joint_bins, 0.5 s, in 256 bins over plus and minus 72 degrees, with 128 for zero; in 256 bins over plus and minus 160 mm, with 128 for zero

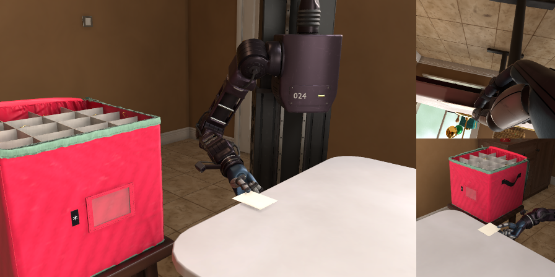R joints -33 23 9 130 -125 29 -11, 387 -204 747, 94 17 29, 20 41 -89, 0, tips 13 30 104, 17 39 101, 5 37 62, -9 34 55, -18 33 50. Torso joints 525. Camera 1183 -312 1110, -96 1 -28, 1 100 0

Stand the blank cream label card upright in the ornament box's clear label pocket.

117 135 138 135 137 126 129 0 128 128 128 128 128 128 128 128 128 128 128 128 128 128 128 128
